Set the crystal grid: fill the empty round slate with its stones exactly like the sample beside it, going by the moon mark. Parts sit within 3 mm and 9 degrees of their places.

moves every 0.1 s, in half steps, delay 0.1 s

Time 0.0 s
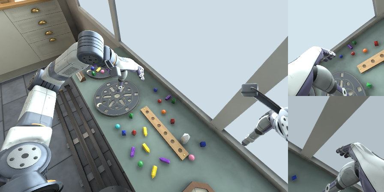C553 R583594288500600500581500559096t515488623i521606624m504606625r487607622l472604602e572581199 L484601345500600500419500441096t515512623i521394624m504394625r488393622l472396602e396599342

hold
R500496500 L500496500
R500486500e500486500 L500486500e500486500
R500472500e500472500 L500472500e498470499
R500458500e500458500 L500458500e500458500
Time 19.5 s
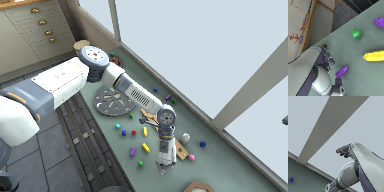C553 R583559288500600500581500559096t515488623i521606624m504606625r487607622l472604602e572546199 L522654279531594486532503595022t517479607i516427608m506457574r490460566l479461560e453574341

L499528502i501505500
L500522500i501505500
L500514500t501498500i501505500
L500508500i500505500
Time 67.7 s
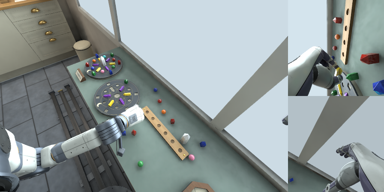C553 R583559288500600500581500559096t515488623i521606624m504606625r487607622l472604602e572546199 L481642336479571568405501469006t514469625i516439626m507456569r490459561l478460555e394631276

L414500619500474500500
L414502619500474500500
L417508616502476501500
L418516614502476501500i501506498m500500499r500500499e476478534
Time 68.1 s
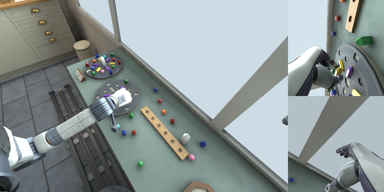C553 R583559288500600500581500559096t515488623i521606624m504606625r487607622l472604602e572546199 L464642360468571563412501453006t514469625i516439626m507456569r490459561l478460555e387626283

L427526601502478501500i501507498l500500499
L440528584500482500500
L458528559500488500500m500500499r500499499
L473520537502492501500
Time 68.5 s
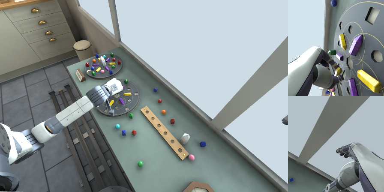C553 R583559289500600500581500559096t515488623i521606624m504606625r487607622l472604602e572546199 L451647378460571558418501442006t514469625i516440626m507456568r490459560l478460554e385624288

L487512517
hold
hold
hold
hold
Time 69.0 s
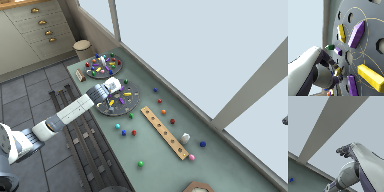C553 R583559288500600500581500559096t515488623i521606624m504606625r487607622l472604602e572546199 L449649380459570558419502441006t514469625i516440626m507456567r490458560l478460554e386624288

L503502499500502500500
L503504499
L503504499500502500500
L500504500
L500504500
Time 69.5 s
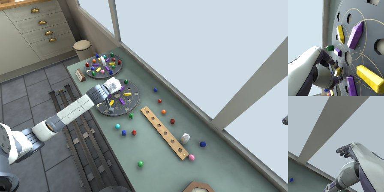C553 R583559288500600500581500559096t515488623i521606624m504606625r487607622l472604602e572546199 L450650380460570559419502442006t514469625i516440626m507456567r490458560l478460554e385624288

L500504500
hold
L500502500
hold
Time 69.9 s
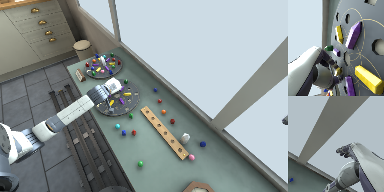C553 R583559288500600500581500559096t515488623i521606624m504606625r487607622l472604602e572546199 L450650380460570559418502442006t514469625i516440626m507456567r490458560l478460554e385624288

hold
Lt500497499i500503499
L500500500t501500500i501500500
Lt500502500i500498500
Lt500504500i500496500
L500500500t500510500i499489500m500500502r500500502l500500501
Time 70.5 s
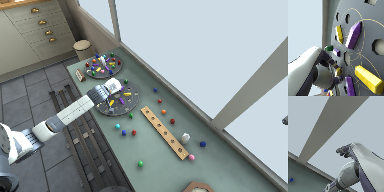C553 R583559288500600500581500559096t515488623i521606624m504606625r487607622l472604602e572546199 L450650380460570559418502442010t514472625i516437626m507456567r490458560l478460554e385624288

Lt500514499i499483499l501501502
Lt501510499m500499503l501501504
Lt501505500i500493500m499501505r500500502l501501504
Li500499500r500500502l500500502
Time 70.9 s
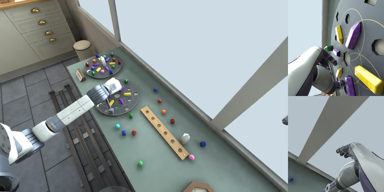C553 R583559288500600500581500559096t515488623i521606624m504606625r487607622l472604602e572546199 L450650380460570558418502442029t515483624i515422625m507456571r490459562l479461558e385624288

Lr500500502l500500502
L502496501i500501500m500500501r500500502
L504488500
L517476496495500496500r500501501
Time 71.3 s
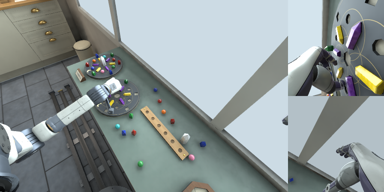C553 R583559288500600500581500559096t515488623i521606624m504606625r487607622l472604602e572546199 L450649380460571558419502442029t515483625i515423625m506457574r490459565l478461560e386624288

L538468489490500492500r500501501
L567468483483500487500
L593478475477502483500
L614488471471502476500r500500501
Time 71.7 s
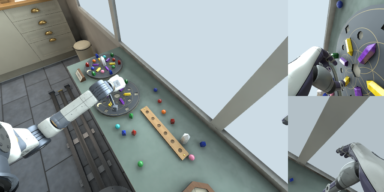C553 R583559288500600500581500559096t515488623i521606624m504606625r487607622l472604602e572546199 L462644376466579551418502442029t515483625i515423625m506457574r490460565l478461560e393626294

L626494467467500475500
L631496466467500475500
L633496465466502472500
L631498464466502472500
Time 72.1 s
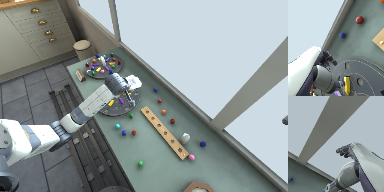C553 R583559288500600500581500559096t515488623i521606624m504606625r487607622l472604602e572546199 L492643368484595528419504442029t515483625i515423625m506457574r490460566l479461560e414629299

L629500466466500472500
L619506468469500475500
L605512472474502479500
L579516479480500484500
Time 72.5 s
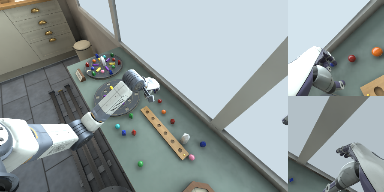C553 R584559288500600500581500559096t515488623i521606624m504606625r487607622l472604602e572546199 L516645360500600508419504442029t515483625i515423625m506457574r490460566l479461560e433630299

L553516486488500487500
L529512492493500491500
hold
hold
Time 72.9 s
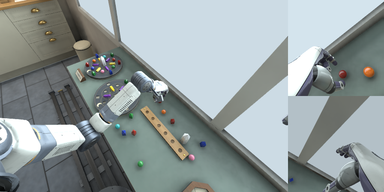C553 R583559288500600500581500559096t515488623i521606624m504606625r487607622l472604602e572546199 L521647359505600503419505441029t515483625i515423625m506457574r490460566l479461560e438630298

hold
hold
L500514500t500494500i500505500
L500526500
L498530499i500505500
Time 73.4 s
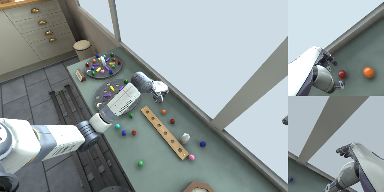C553 R583559288500600500581500559096t515488623i521606624m504606625r487607622l472604602e572546199 L521650359505600503419506441022t515479625i515427625m506457574r490460566l479461560e437630298

L499524502t500495500i500505500
L500516500t500495500i500505500
L500508500t500495500i500505500
Lt500495500i500505500
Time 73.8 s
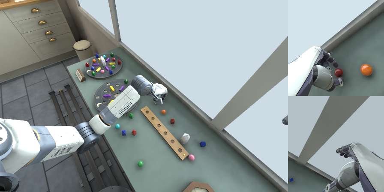C553 R583559288500600500581500559096t515488623i521606624m504606625r487607622l472604602e572546199 L521653359505600503419506441015t515474625i515431625m506457574r490460566l479461560e437630297

Lt500495500i500505500
Lt500495500i500505500
Lt500498499i500502499
Lt500494498i501506498m500500499r500500499l500500499
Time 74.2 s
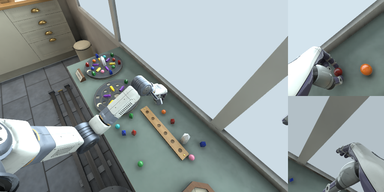C553 R583559288500600500581500559096t515488623i521606624m504606625r487607622l472604602e572546199 L521653359505600503419506441011t515471625i515434626m506457574r490460566l479461560e437630297

Lt500490497i501510497m500500497r500500497l501500497
Lt500489497i501511497
L495494502t501489497m500500497r500500497
L485486507m500500497r500500497l501500497
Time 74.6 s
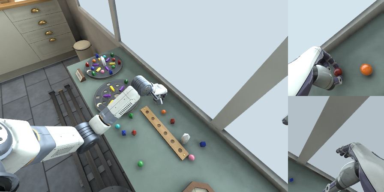C553 R583559288500600500581500559096t515488623i521606624m504606625r487607622l472604602e572546199 L521653359505600503419506441010t515470624i515435625m506457571r490460563l479461557e436630297

L464472516m500500497
L441462527m500500497r500500497
L414458540m500500497r500500497l500500498
L395462550e439490524
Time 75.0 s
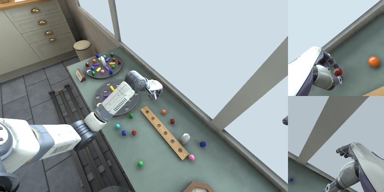C553 R584559288500600500581500559096t515488623i521606624m504606625r487607622l472604602e572546199 L510646364505600503419506441009t515470624i515435625m506456567r490460560l479461554e429629300

L385476555m500500497r500499497l500499498
L380492557
L386508553
L401518546m500499498r499499499l500499499
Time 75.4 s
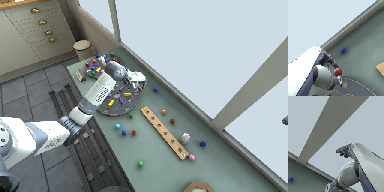C553 R583559288500600500581500559096t515488623i521606624m504606625r487607622l472604602e572546199 L487644375505600503419506441009t515470624i515435625m506456564r490459557l479460552e415627303

L425522534499500502500
L450522524
L473518513r500499499l500499499
L489514506
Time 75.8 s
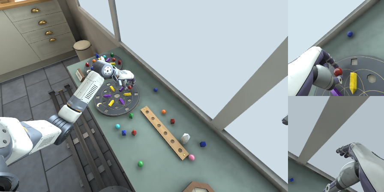C553 R583559288500600500581500559096t515488623i521606624m504606625r487607622l472604602e572546199 L475648380504600503419505441010t515470624i515435625m506455563r490458557l478459551e408626303

L497510501
L498508499
hold
hold
